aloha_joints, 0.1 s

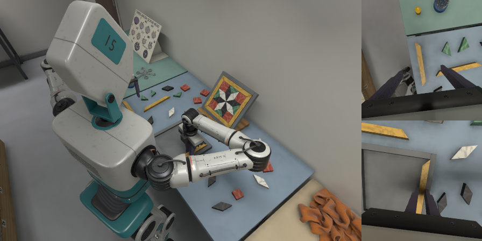R joints 92 48 -100 130 -95 83 103, 331 -165 38, 0 0 -100, -35 -94 0, 20. L joints 108 69 -107 115 96 -87 114, 401 328 96, 0 0 -100, 94 -35 0, 128. Torso joints 360. Camera -171 -483 927, 54 40 -74, 57 -82 -2
[1.888, 1.202, -1.876, 2.001, 1.670, -1.521, 1.990, 1.00, 1.599, 0.835, -1.746, 2.272, -1.658, 1.441, 1.797, 0.16, 0.360]

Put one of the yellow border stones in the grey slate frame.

[1.888, 1.202, -1.876, 2.002, 1.670, -1.521, 1.991, 1.00, 1.594, 0.836, -1.748, 2.272, -1.665, 1.438, 1.797, 0.11, 0.360]
